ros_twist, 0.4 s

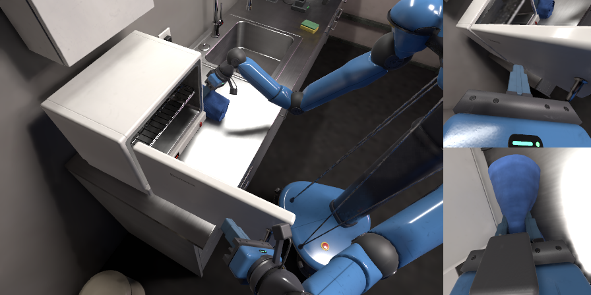R 617 -503 68, 56 -10 -83, -71 -58 -41, 33. L 719 138 301, 21 -85 -49, -77 17 -62, 0. Camera 797 285 853, -18 -53 -83, -96 28 3

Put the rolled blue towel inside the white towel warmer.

right_twist: {linear: {x: -0.091, y: 0.116, z: 0.141}, angular: {x: 0.02, y: -0.42, z: -0.47}}
right_gripper: {position: 0.024}
left_twist: {linear: {x: -0.001, y: 0.001, z: -0.001}, angular: {x: 0.00, y: 0.00, z: 0.00}}
left_gripper: {position: 0.000}
